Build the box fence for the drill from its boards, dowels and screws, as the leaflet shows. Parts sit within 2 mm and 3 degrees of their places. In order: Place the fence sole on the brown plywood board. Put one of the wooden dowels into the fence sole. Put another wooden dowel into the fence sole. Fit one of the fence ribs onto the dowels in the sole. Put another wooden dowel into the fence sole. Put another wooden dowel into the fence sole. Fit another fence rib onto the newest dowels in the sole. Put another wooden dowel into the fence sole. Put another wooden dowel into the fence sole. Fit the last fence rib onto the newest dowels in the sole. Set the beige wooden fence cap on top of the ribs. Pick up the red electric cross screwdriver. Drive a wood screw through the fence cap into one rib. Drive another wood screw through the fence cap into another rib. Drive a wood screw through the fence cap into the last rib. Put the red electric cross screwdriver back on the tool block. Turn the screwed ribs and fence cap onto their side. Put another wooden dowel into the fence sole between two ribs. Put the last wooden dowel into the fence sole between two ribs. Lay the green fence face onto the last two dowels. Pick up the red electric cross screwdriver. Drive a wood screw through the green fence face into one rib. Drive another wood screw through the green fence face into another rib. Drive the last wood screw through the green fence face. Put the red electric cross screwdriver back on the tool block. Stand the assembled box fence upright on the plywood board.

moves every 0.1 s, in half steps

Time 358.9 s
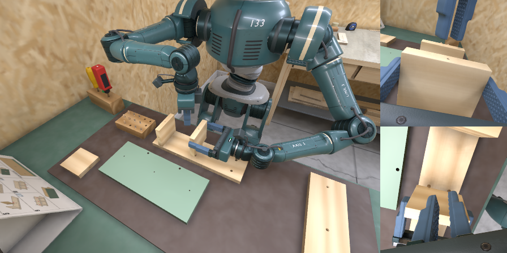C545 R493605364500600500502500600014e435559409 L500614361412500548548500588099e622605351

R537506481 L500510500
R536508483 L500512500
R529512487 L500514500
R520516489 L500512500
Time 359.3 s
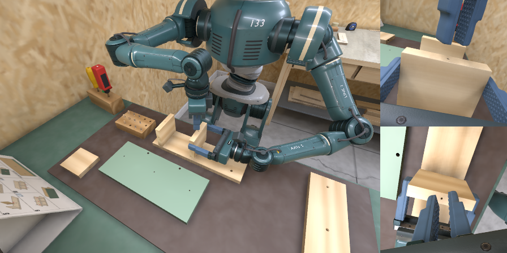C545 R501606360500600500501500600014e441560403 L500617361413500549549499587099e621606352

R510516493 L500512500
R503512497 L500514500
R500506500
hold
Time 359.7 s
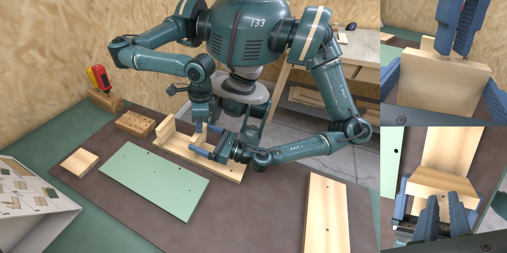C545 R502609359500600500501500600014e442562402 L500617361413499549549499587099e621606352

hold
R499500499
hold
hold
R499500499
R497502497
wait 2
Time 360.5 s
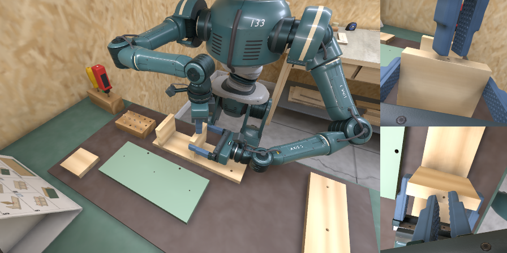C545 R502609359500600500502500600014e442562402 L500617361413499549549499587099e621606352

hold
R500502500 L499514501
R500506500 L499518501
R499512499 L500524500
R499518499 L500530500
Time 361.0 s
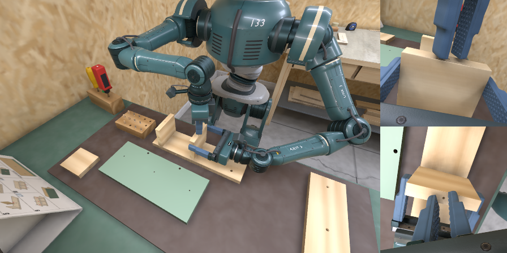C545 R502610359500600500501500600014e442562402 L500618361413499549549499587099e621607352

R499522499 L500536500
R499524499 L500542500
R499526499 L500546500
R499532499 L500550500
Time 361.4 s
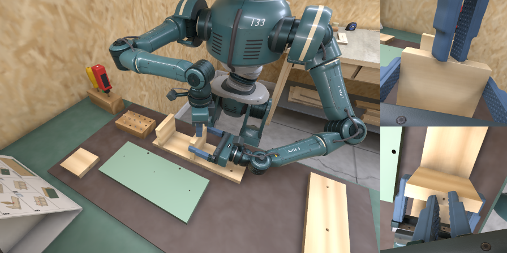C545 R502613359500600499502501600014e442564403 L500619361413496549549499587099e620608354

R497538500 L500550500
R497542500 L500550500
R499544499
R499546499
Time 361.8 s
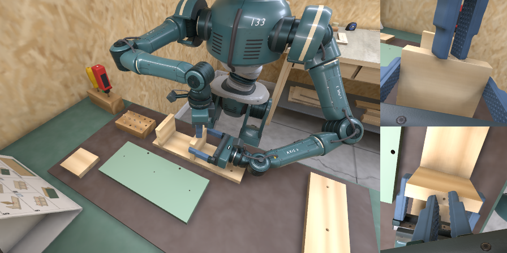C545 R502614359500600499502501600015e442565403 L500621361413495549549499587099e619610355

hold
hold
R497536500 L500530500
R497526500 L500522500
R493502504 L499512501
